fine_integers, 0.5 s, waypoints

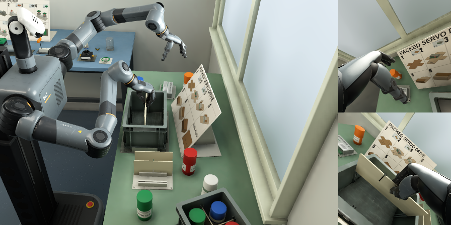R 491 171 1039, 5 3 -100, 97 23 6, 0, tips 17 39 123, 24 53 125, 6 52 123, -13 49 121. L 603 390 1173, 0 1 -100, -87 -50 0, 96, tips 17 13 122, 29 -106 123, 6 -107 125, -18 -107 121. Base. Camera 649 -1011 1894, -3 79 -61, 100 7 4
49051,17061,103889,19315,24536,907,0,1697,3930,12294,2401,5324,12532,560,5171,12269,-1275,4902,12065,60339,39008,117321,-27154,15704,108,9600,1687,1264,12196,2906,-10598,12349,560,-10689,12459,-1799,-10703,12099,0,0,0

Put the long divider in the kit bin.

49050,17079,99407,19317,24536,912,0,2273,7237,10588,2204,2963,11356,560,4517,11963,-1281,4429,11849,60330,38989,117329,-27151,15704,109,9600,1684,1263,12196,2906,-10597,12349,560,-10689,12459,-1799,-10703,12099,3,0,1
